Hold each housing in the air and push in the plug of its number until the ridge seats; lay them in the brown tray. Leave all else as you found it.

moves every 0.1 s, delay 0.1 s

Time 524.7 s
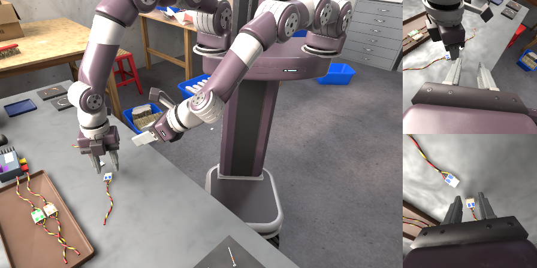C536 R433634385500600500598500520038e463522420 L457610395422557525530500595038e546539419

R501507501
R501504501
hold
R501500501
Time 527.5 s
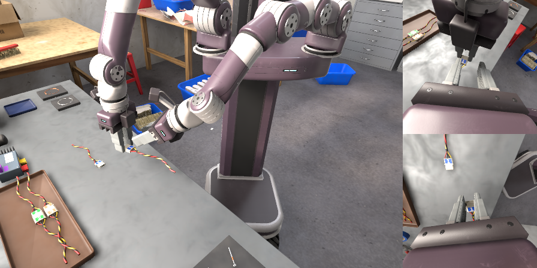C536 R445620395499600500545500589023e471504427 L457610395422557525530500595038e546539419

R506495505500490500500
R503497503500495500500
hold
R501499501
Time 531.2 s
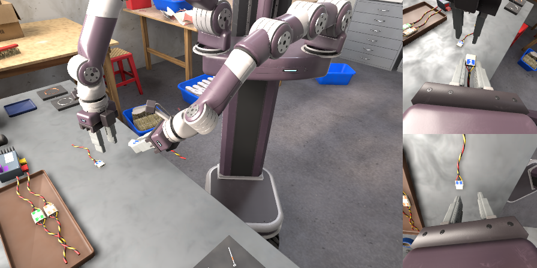C536 R429623398501600500549499587038e461510429 L454619396422558525530500595022e544549420

R483517499499508501500
R493511500499504501500
R498503500
hold
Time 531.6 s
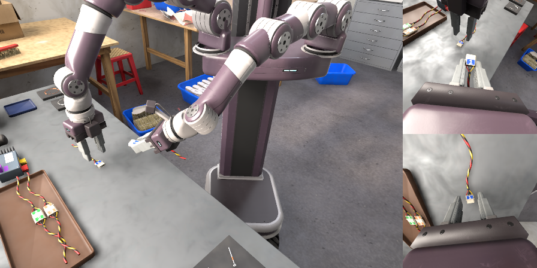C536 R420630397501600500560500580038e455519428 L454619396422558525530500595022e544549420

hold
R501507501
R501514501500501500500
R501515501
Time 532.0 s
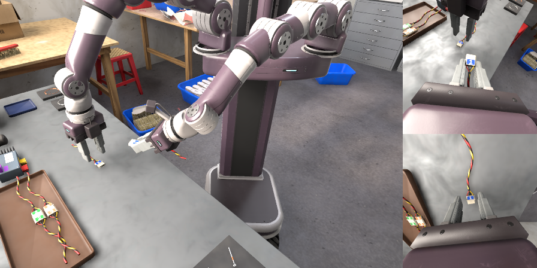C536 R420631397500600500560500580038e455520428 L454619396422558525530500595022e544549420

R501511501
R501507500
R501505501
hold
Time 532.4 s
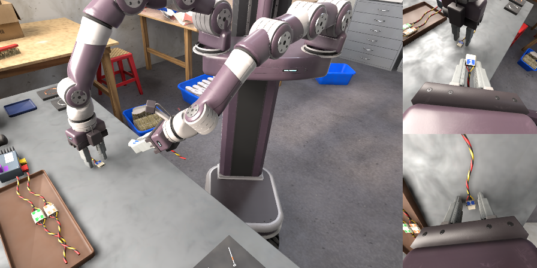C536 R420637397500600500561500579038e454525427 L454619396422558525530500595022e544549420

hold
hold
R501499501500500500462
hold
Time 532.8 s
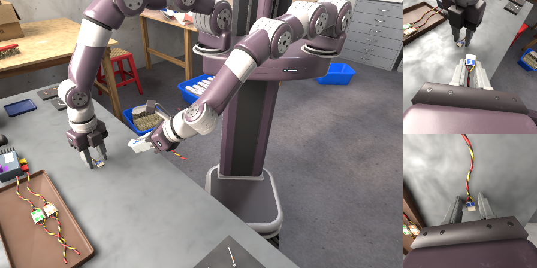C536 R420638397500600500561500579038e454525427 L454619396422558525530500595022e544549420

hold
hold
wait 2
R505482501500499501500
R510467502500496500500
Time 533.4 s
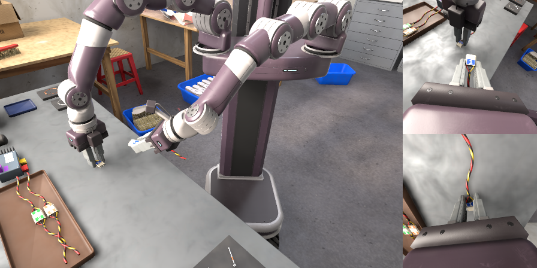C536 R420638397500600500561500579020e454525427 L454619396422558525530500595022e544549420

R519465504500490500500
R528472505500484499500
R534476505501482499500
R535479506501483499500
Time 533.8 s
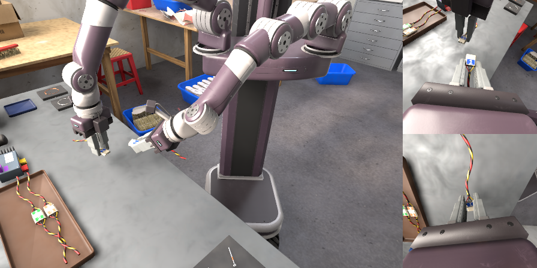C536 R427626398499600500550501587020e460513429 L454619396422558525531500595022e544549420

R529484505501486499500
R521489504501490499500
R511493503
hold
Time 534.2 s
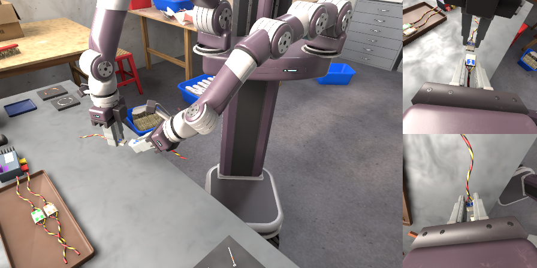C536 R439619400500600501532499595020e467504430 L454619396422558525530500595022e544549420

R502499501
hold
hold
hold
R504498500
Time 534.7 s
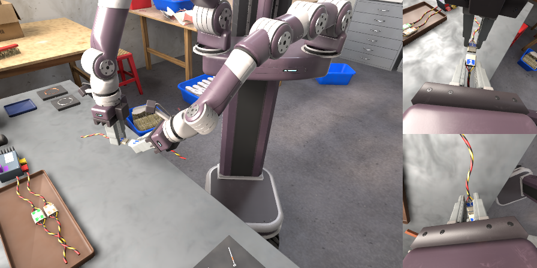C536 R439618400501600501531499595020e467503430 L454619396422558525530500595022e544549420

R507498499499501501500
R507499499
R505499500
R504498500
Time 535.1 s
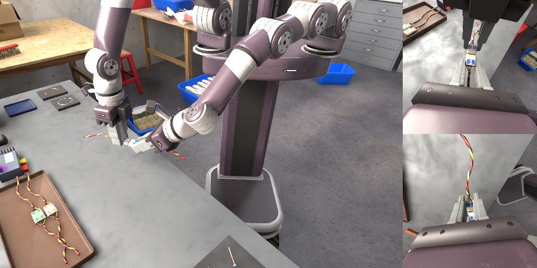C536 R441618399500600500531500595020e469503429 L454619396422558525530500595022e544549420

R504498500
R504499500
R504499500
hold
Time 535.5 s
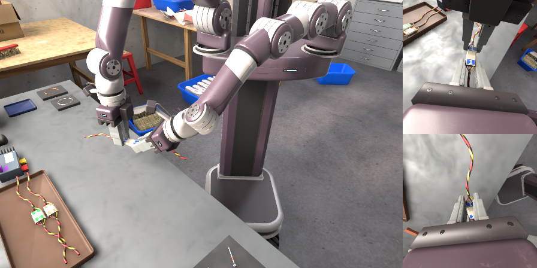C536 R442618399500600500531500595020e469502429 L454619396422558525530500595022e544549420

hold
hold
R505499500500500499500 L499498502
R507499499 L498498502500500501500
R509499499 L497498503
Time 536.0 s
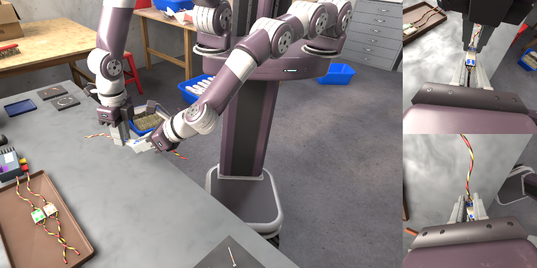C536 R443618399500600500531500595020e469502429 L454619396422558525530500595022e544549420

R509499499499500498500
R510499499 L495498504
R510499499 L494499505
R511499500 L493499506
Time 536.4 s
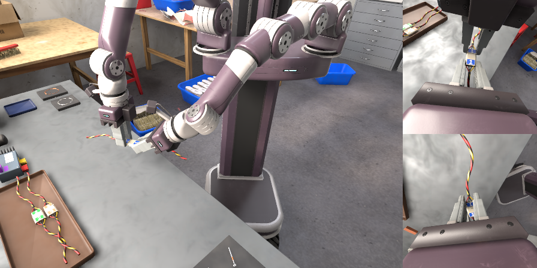C536 R444618398499600500532500595020e470502429 L455619396422558525530500595022e545549420

hold
hold
hold
R506499501 L496499504
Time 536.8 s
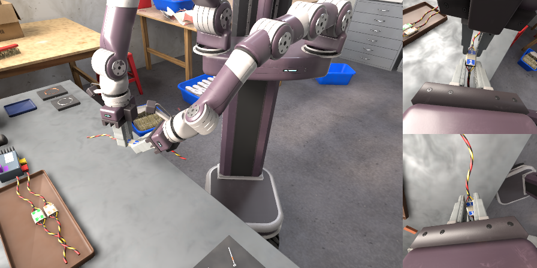C536 R445618398499600500532501595020e471502429 L454619396422558525530500595022e544549420

R503499502500500498500 L498499504
R501499502501500499500 L500499503
R499499502 L502499502
R500499501
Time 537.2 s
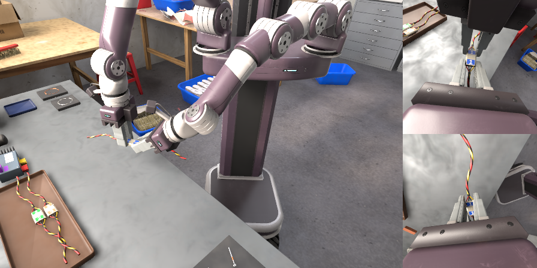C536 R445618398500600501531499595020e471502429 L454619396422557525530500595022e544549420

R501499501 L501499501
hold
hold
L501498501500500500516
